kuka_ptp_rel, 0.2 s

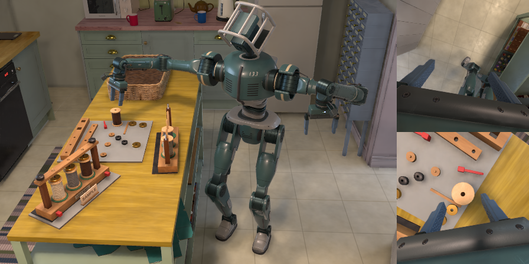R joints 126 105 -108 90 -101 92 7, 330 -642 149, 24 -9 -97, -36 -93 0, 72. L joints 114 97 -87 120 -79 115 -126, 288 441 219, 0 1 -100, 48 -87 -1, 110. Torso joints 410. Base. Camera 1911 735 1179, -75 -41 -52, -47 88 -3

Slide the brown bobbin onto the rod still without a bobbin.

R: PTP_REL {A1 -1.64, A2 -0.20, A3 -2.55, A4 -0.83, A5 0.45, A6 -4.22, A7 -0.02}
